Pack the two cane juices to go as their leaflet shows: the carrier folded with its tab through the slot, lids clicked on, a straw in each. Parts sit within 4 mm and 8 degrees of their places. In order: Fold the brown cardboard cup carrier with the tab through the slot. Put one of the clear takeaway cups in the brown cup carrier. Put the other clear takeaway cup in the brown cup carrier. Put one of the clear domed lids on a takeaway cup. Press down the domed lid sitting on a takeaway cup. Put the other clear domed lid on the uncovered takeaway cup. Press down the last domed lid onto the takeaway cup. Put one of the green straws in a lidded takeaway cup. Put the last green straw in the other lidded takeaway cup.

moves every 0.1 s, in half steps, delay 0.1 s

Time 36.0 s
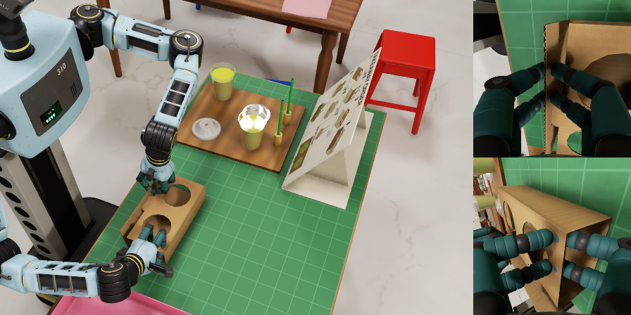C550 R459771400530556577480583447000t519494607i519510610m481509610r481492608e369752376 L452767441483598507591518462000t519505628i519493630m481492630r481504628e472708513

hold
L502508500
L496508501
L487510506
L480512510
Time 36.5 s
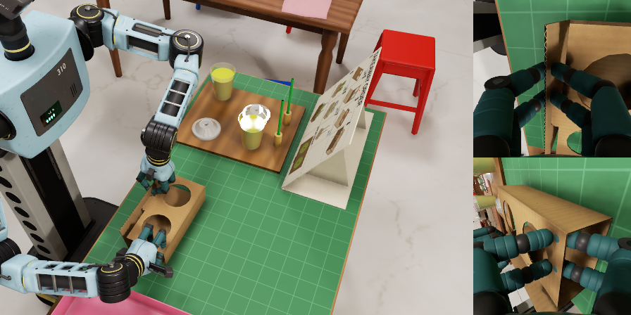C550 R458771400530556577480583447000t519494607i519510610m481509610r481492608e369752376 L452767441484598507591518462000t519505628i519493630m481492630r481504628e472708513

L478514510
L480512508
L487510506
hold
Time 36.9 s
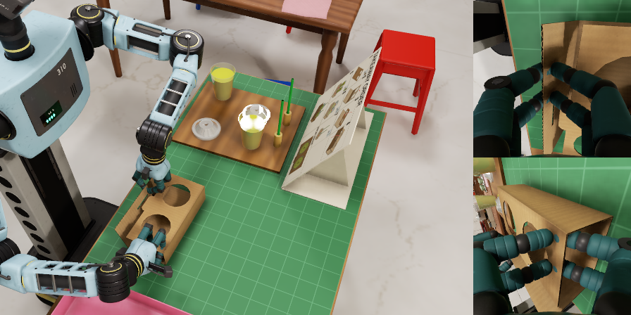C550 R458771400530556577480583447000t519494607i519510610m481509610r481492608e368752376 L449767443485599507591517462000t519505628i519493630m481492630r481504628e472708514

hold
hold
R501506506498498502500 L500506500
L502506498502502502500
L509506498502504502500
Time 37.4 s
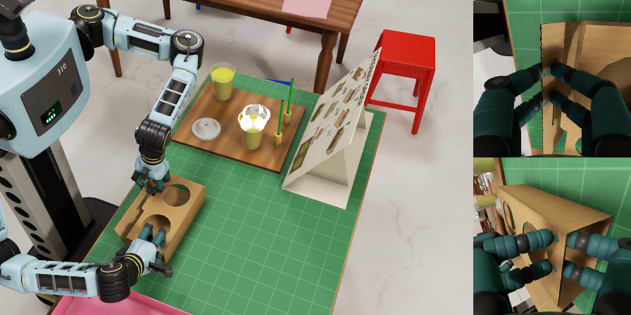C550 R458771400530556577481583447000t519494607i519510610m481509610r481492608e368752376 L449768443485599506591517462000t519505628i519493630m481492630r481504628e472708514

R501506506498500502500 L513506494500506502500
L518506493500504502500
L522504492
L524506491
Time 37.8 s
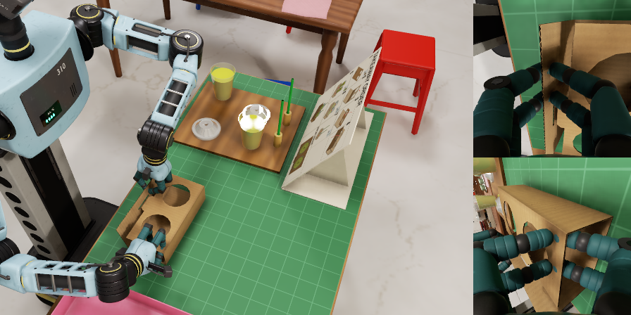C550 R458771400531556577481583447000t519494607i519510610m481509610r481492608e368752376 L450767442484599507590517460000t519504628i519492630m481492630r481504628e472708513

L524506491
L520508492
L516508493
L511510496
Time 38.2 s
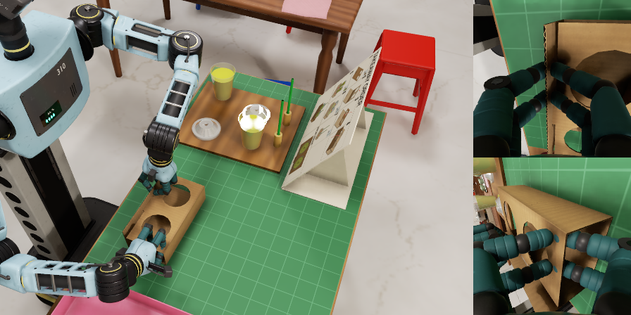C550 R458771400531556577481583447000t519494607i519510610m481509610r481493608e368752376 L454767441484598507590518460000t519504628i519493630m481493629r481504628e472708512

hold
hold
R501504506
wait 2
Rt500501501i500492493m500492493r500502500 L504508499t500492496i500516492m500516492r500487493
Rt500499500i500499500m500499500r500499500 L502506500t500499500i500499500m500499500r500499500
R501504504t500498500i500502500m500502500r500498500 L502502500t500502500i500498500m500498500r500502500
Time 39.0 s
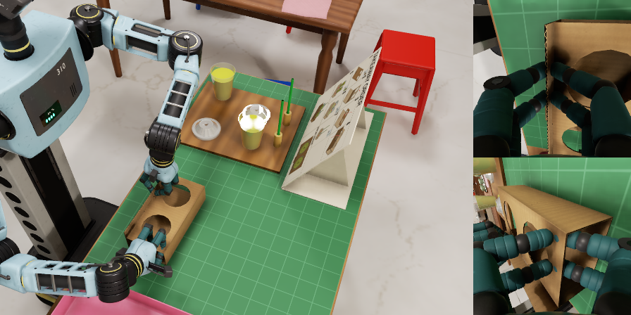C550 R458771400531556577481583447000t519494607i519510610m481509611r481493608e368752376 L455766440484598507590518460000t519504628i519492630m481492630r481504628e472708512

Rt500496500i500504499m500504499r500496500 L500496502t500504500i500498500m500497500r500504500
R500500502t500491502i500508499m500508499r500491501 L498484502
Rt500490502m500507499 L497470504
R495496495t500494502i500503500m500504499 L504450509498504498500t500502501i500499500r500502501
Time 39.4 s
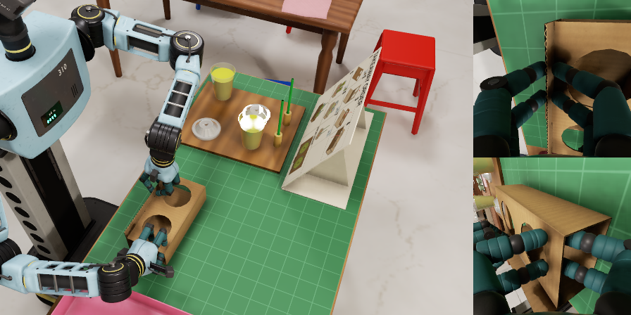C550 R459772400530557576480582446012t519487608i519515610m481514610r481487609e368752376 L455765440484598507590518460002t519508628i519489630m481488630r481507628e472707512

R492496490r500498500 L515434517496512497500t500508502i500493500m500494500r500509502
R488496479 L541432539493528493500t500522503i500480501m500481501r500522503
R485492471t500501500 L566438560492544488500t500532502i500469500m500470501r500533502
R483474464 L594452582489560484500t500538501i500462500m500462501r500540501
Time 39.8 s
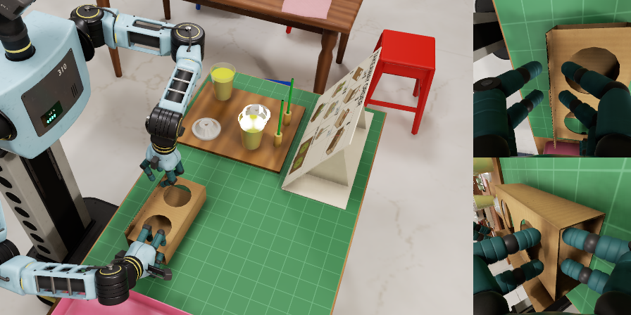C550 R458771398530557576480582446018t519483609i519517610m481517609r481483609e368751375 L457757442486599506587515454019t519517630i519482631m481482630r481516630e473703515

R481450464e499486484 L612462596488572479500t500528500i500471500m500470500r500531500
R482416468 L620468605490578478500
R481394472t500494500i500506499m500506500r500494500e507486487 L623470608493580474500e490476614
R473388462t500485506i500516506m500516506r500484507e505466466 L625470608495580473500t500502500
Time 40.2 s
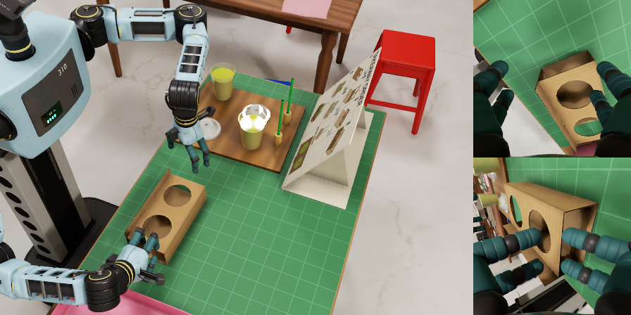C550 R455762391530557576480582446017t519483609i519517610m481517609r481483609e367749372 L477749458500600502561501421094t519556631i519445632m481445631r481555631e474699532

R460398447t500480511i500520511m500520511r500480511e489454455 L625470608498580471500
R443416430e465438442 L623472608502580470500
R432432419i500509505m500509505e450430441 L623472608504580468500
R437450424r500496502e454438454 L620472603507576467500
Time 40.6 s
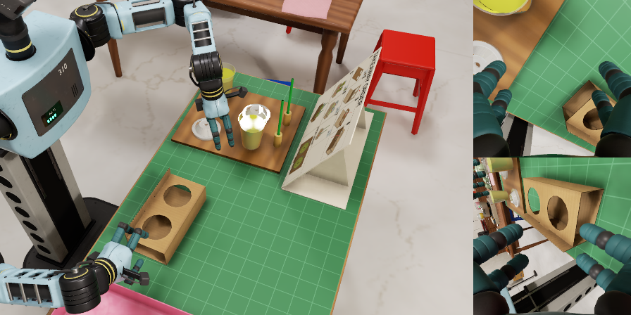C550 R448746382530558576480582446056t519464620i519536619m481536619r481464619e365742366 L498744476515599496519493402097t519557631i519444631m481443631r481557631e470696550

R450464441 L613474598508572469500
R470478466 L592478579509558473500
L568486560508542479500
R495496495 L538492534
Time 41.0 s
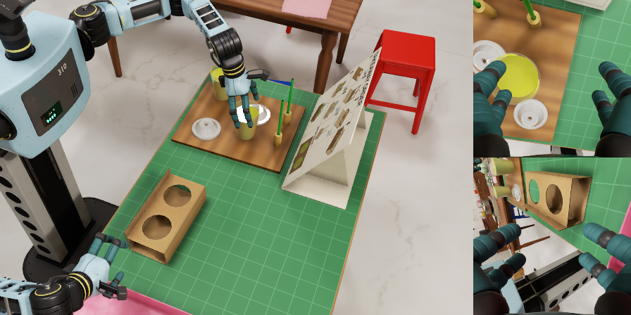C550 R441740373530557576480582446059t519462620i519538620m481538620r481462620e358734360 L516740491529595491479498402097t519557631i519444631m481443631r481557631e465695562

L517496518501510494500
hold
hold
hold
